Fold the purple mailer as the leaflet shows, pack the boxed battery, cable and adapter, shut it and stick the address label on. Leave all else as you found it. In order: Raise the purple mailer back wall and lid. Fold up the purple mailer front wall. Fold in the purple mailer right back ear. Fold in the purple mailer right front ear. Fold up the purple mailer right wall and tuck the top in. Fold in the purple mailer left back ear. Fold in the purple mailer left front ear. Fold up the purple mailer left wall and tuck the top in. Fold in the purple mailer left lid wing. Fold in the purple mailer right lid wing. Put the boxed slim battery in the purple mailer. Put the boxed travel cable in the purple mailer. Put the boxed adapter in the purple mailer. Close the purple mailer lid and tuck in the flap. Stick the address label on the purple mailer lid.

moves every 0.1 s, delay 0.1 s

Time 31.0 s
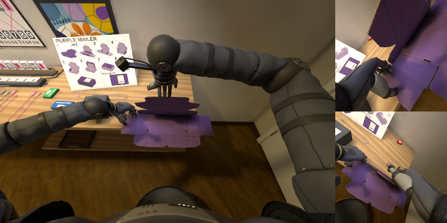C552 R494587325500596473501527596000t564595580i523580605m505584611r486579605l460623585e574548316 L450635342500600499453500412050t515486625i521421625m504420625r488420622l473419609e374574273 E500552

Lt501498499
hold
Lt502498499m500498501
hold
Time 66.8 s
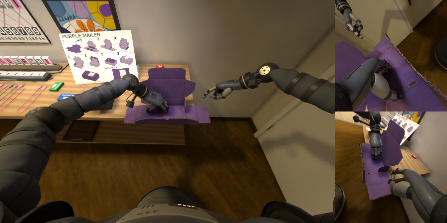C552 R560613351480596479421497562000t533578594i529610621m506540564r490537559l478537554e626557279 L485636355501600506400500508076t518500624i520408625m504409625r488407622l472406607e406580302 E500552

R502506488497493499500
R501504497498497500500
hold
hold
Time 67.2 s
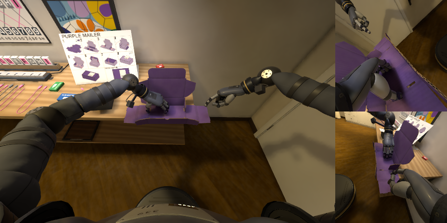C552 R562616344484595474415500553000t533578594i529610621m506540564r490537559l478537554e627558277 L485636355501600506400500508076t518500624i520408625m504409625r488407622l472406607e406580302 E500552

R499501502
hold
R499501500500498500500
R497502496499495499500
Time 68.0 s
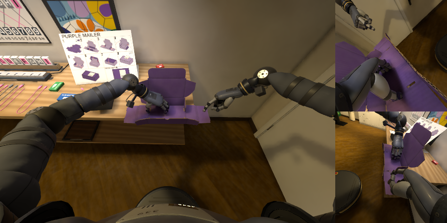C552 R559617337491595469407503538000t533578594i529610621m506540564r490537559l478537554e626559279 L485636355501600506400500508076t518500624i520408625m504409625r488407622l472406607e406580302 E500552

R491523477498493499500e501503498
R489528483499497500500
R487529494499499500500
R485527506
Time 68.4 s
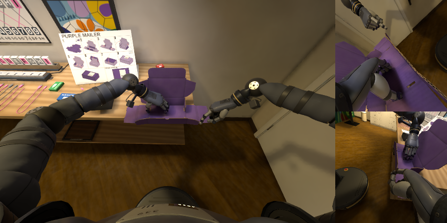C551 R554628328495594466404505529000t533578594i529610621m506540564r490537559l478537554e625562279 L485635355501600506400500508076t518500624i520408625m504409625r488407622l472406607e406580302 E500552

R487521517
R492513526
R495507531
R492504533
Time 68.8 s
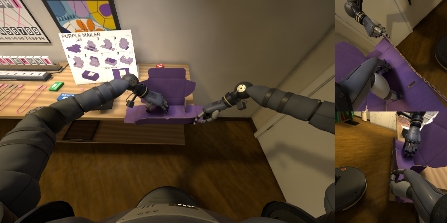C552 R550633335495594466404505529000t533578594i529609621m506540564r490537559l478537554e620565285 L485635355501600506400500508076t518500624i520408625m504409625r488407622l472406607e406580302 E500552

R486502529
R478501524i499501500e480500520
R470501515i498505499e481499518
R467501504i498506498e485499514
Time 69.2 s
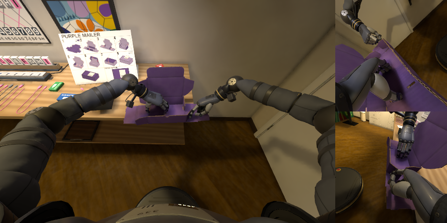C551 R543634345494594466404505528000t533578594i529606623m506540564r490537559l478537554e612567294 L485635355501600506400501508078t517502624i519409625m504409625r488407622l472406607e405580302 E500552

R471501493i499506498
R476501486
R484501486i501504498
R491502491
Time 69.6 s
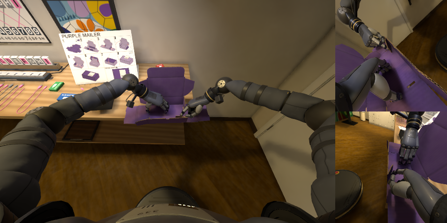C552 R532634341495594466404505529000t533578594i527611621m506540564r490537559l478537554e608567297 L485636355501600506400501508078t517501624i519408625m504408625r488407622l472406607e406580302 E500552

R496502496i502501500
hold
Ri503500501
Ri503500500
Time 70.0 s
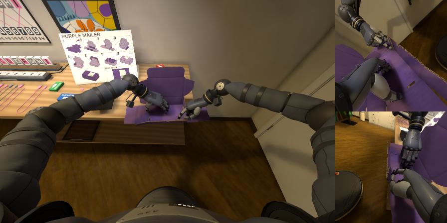C552 R530634339495594466405505529000t533578594i527613621m506540564r490537559l478537554e609567297 L485636355501600506400501508078t517501624i519408625m504408625r488407622l472406607e406580302 E500552

Ri503501499
Ri503501499
Ri503500500
Ri502498500
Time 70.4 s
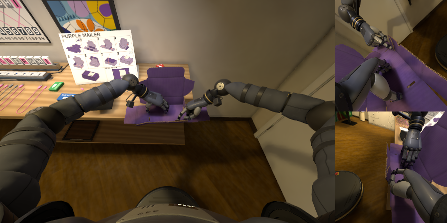C552 R530634339494594466405505530000t533578594i529613620m506540564r490537559l478537554e609567297 L485636355501600506400501508078t517501624i519408625m504408625r488407622l472406607e406580302 E500552

hold
R500501502
R502499505i502497501
R505497510
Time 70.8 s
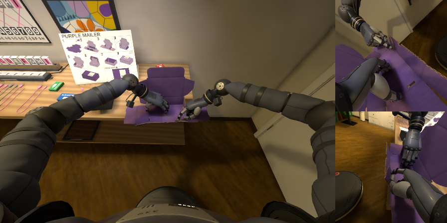C552 R530634339495594466405505529000t533578594i529612620m506540564r490537559l478537554e609567297 L485636355501600506400501508078t517501624i519408625m504408625r488407622l472406607e406580302 E500552

R510492515
R514486519i500498501
R516480518i499499501
R514475513i498500500
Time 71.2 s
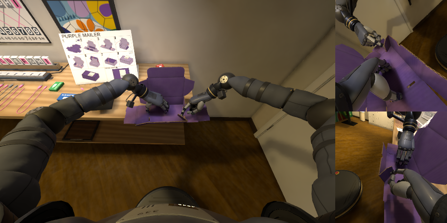C552 R536627346495594466404505529000t533578594i530609622m506540564r490537559l478537554e609565297 L485636355501600506400501508078t517501624i519408625m504408625r488407622l472406607e406580302 E500552

R511475502e509486495
R507478489i499501500e515485489
R503488475i500501500e519491483
R499500464e520496480
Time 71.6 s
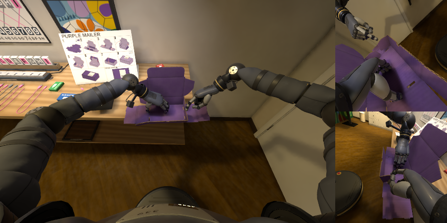C552 R539618341495594466404505529000t533578594i529610621m506540564r490537559l478537554e615560293 L485636355501600506400501508078t517501624i519408625m504408625r488407622l472406607e406580302 E500552

R494512464e515500484
R490522474
R490522491
R493515505
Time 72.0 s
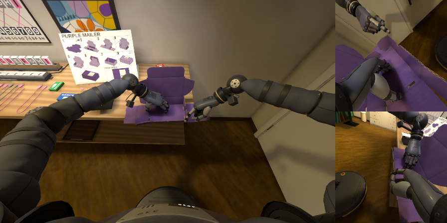C551 R537624329495594466404505529000t533578594i529610622m506540564r490537559l478537554e618560289 L485635355501600506400501508078t517501624i519408625m504408625r488407622l472406607e406580302 E500552

R496508512
R499503512
R504499505500501500500
R509497496501503500500
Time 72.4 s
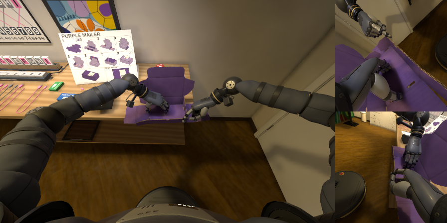C552 R535626332495594466404505529000t533578594i529610621m506540564r490537559l478537554e616562291 L485635355501600506400501508078t517501624i519408625m504408625r488407622l472406607e406580302 E500552

R516494490503507500500
R523491489505511501500
R528489490507514501500
R530488492507516501500
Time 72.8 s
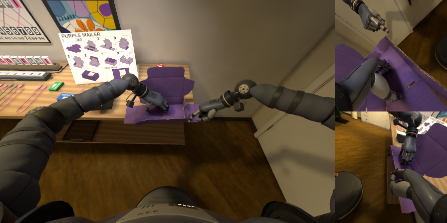C552 R543623328490596473409502541000t533578594i529610621m506540564r490537559l478537554e624560282 L485635355501600506400501508078t517501624i519408625m504408625r488407622l472406607e406580302 E500552

R530488493507516500500
R530489493507516500500
R525491494506514501500
R519493496504510501500
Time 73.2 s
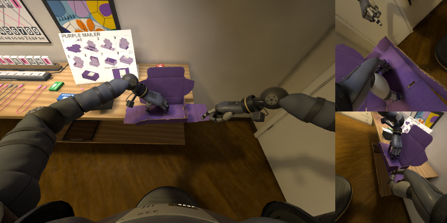C552 R556617324485598487421496562000t533578594i529610621m506540564r490537559l478537554e634556262 L485635355501600506400501508078t517501624i519408625m504408625r488407622l472406607e406580302 E500552

R511496499503506500500
R504500501
hold
R500502502499500500500
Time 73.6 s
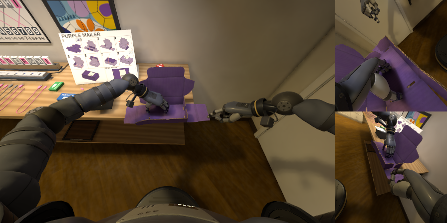C552 R560616323483598492426493567000t533578594i529610621m506540564r490537559l478537554e637554253 L485635355501600506400501508078t517501624i519408625m504408625r488407622l472406607e406580302 E500552

hold
Rt499498502i499500500
Rt498485516i495499501m500500502
Rt493453531i491498502m500501505r500500502l500500501
Rt488426528i490496502m500502507r500502505l500501503
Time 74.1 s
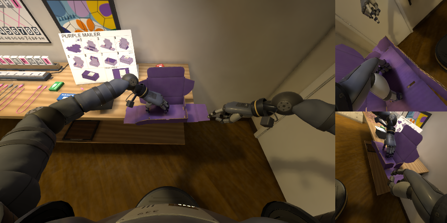C552 R560616323483598492426493567000t532571603i526610622m506540565r490537559l478537555e637554253 L485635355501600506400501508078t517501624i519408625m504408625r488407622l472406607e406580302 E500552

Rt487432515i492496502m501501506r500501505l501500503
Rt488451500i495497501m501502505l501501504
Rt492476495m500502504r500500502
Rt496489497r500501501l500501502
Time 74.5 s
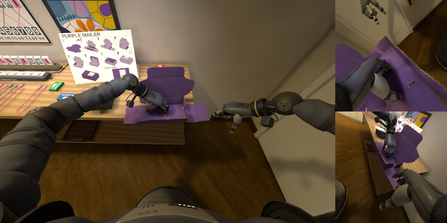C552 R560616323483598492426493567064t518495625i516606624m507542572r490538564l479538558e637554253 L485635355501600506400501508078t517501624i519408625m504408625r488407622l472406607e406580302 E500552

Rr500501501
R499502503501501500500t500512501i499492502r500501502
R499504503502502501500t500516501i499489501
R499508502504504502500i500488501r500501501
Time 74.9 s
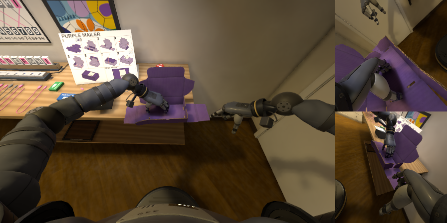C552 R560616323482598494427491568057t515499625i515598626m506544574r490540566l478539560e637554253 L485635355501600506400501508078t517501624i519408625m504408625r488407622l472406607e406580302 E500552

R498511502507506502500t500511500i500489500
R497512501509507503500t500513500i500488500
R497513502509507504500t500514500i500488500
R498513502509506503500t500512500i500489500
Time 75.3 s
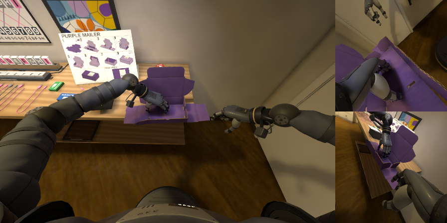C552 R559620324479598506434481573038t515511625i515585625m506544574r490540566l478539560e637554250 L485635355501600506400501508078t517501624i519408625m504408625r488407622l472406607e406580302 E500552

R498512502509506503500t500508500i500488500
R497511501508506503500t501507499i501490499m500500499r500500499l501500499
R497510502507505503500t500499500i500497500m501500500r500500499l501500500
R498510502506504502500t500503499i500494499m500500499
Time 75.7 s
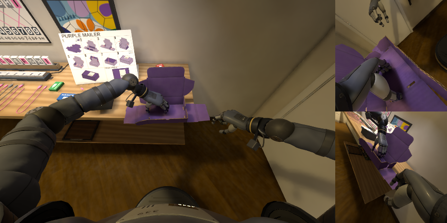C552 R558625324475594522442468575020t516523624i516572625m506543574r490540566l479539559e638556247 L485635355501600506400501508078t517501624i519408625m504408625r488407622l472406607e406580302 E500552

R498510502505504502500t501517496i502481495m500500498r500500498l500501498
R498509502506505503500t500503500i500496500m499500500r500500501l500501500
R498510502507506503500t499497501i499505501m500500501r500500501
R497511502507506502500l500500501
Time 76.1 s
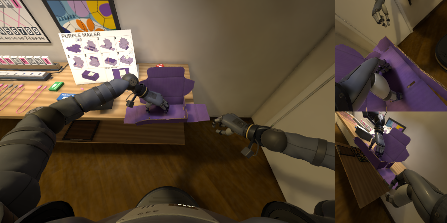C552 R557628324474592530448460576008t516530623i516562624m506543573r490540565l479540559e638559246 L485635355501600506400501508078t517501624i519408625m504408625r488407622l472406607e406580302 E500552

R497512503508506503500t500495501i499506501
R497513503509506504500e496523493
R496514502510507504500e495526493
R496517502509507503500
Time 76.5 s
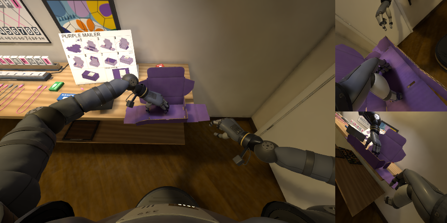C552 R556633325472586544457448574020t515523624i515571625m506543574r490540566l479539559e637567244 L485636355501600506400501508078t517501624i519408625m504408625r488407622l472406607e406580302 E500552

R496521504508505503500
R496527505508504503500
R495531504507503503500
R495532505507502503500
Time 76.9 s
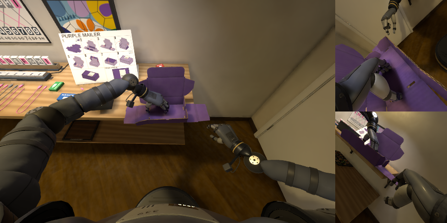C552 R554642327472578556466437570020t515522624i515571625m506543574r490540566l479539559e633579242 L485635355501600506400501508078t517501624i519408625m504408625r488407622l472406607e406580302 E500552

R496531506506502503500
R496528509505502503500
R496520515504501502500
R497512520
